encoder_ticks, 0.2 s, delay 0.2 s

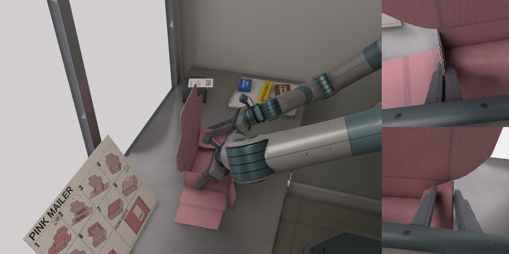R joints 36 20 -62 104 -8 -69 67, 707 -38 82, 85 13 -52, 9 -99 -9, 34. L joints 82 31 -122 102 36 -59 103, 678 188 19, 53 5 -85, 9 -100 0, 2. Torso joints 780. Base. Camera 313 1112 1051, 30 -73 -61, -93 -35 -4
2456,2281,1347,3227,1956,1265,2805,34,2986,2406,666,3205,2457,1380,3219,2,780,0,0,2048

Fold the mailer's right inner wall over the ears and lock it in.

2459,2281,1343,3220,1969,1265,2798,24,2988,2406,665,3203,2459,1385,3212,24,780,0,0,2048
